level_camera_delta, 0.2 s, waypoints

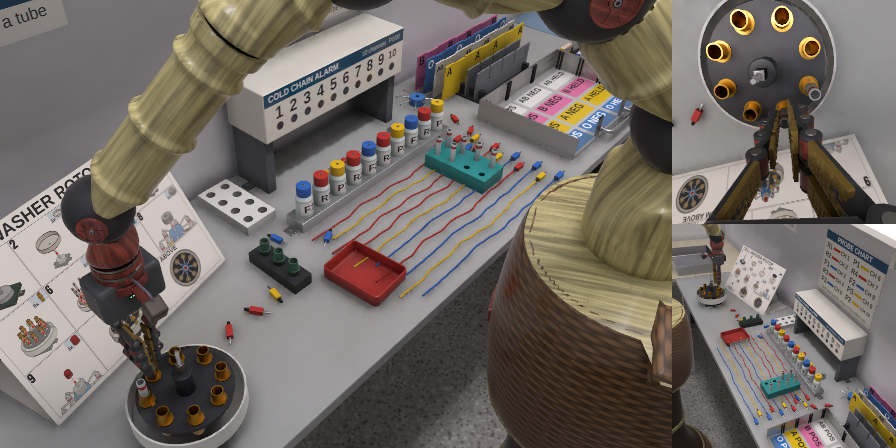R -277 746 573, 1 100 0, -68 1 -73, 9. Base. Camera 871, 0 65 76, 100 0 0

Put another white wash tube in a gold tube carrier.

R501503500501499500509 B500499500
